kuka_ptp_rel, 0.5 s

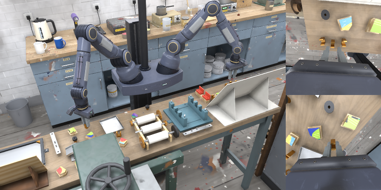R joints 42 29 -10 102 -14 35 14, 320 -518 48, 0 0 -100, -80 -60 0, 14. L joints 40 24 -16 103 -9 37 -48, 296 530 72, 0 0 -100, -1 -100 0, 26. Torso joints 585. Base. Camera 1437 -579 964, -77 29 -57, 38 92 -5

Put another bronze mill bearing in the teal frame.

R: PTP_REL {A1 -10.45, A2 -10.59, A3 3.78, A4 8.08, A5 -7.20, A6 6.42, A7 7.08}
R: GRIP(0.0)
L: PTP_REL {A1 -0.08, A2 -0.03, A3 -0.02, A4 -0.02, A5 -0.04, A6 0.07, A7 0.08}
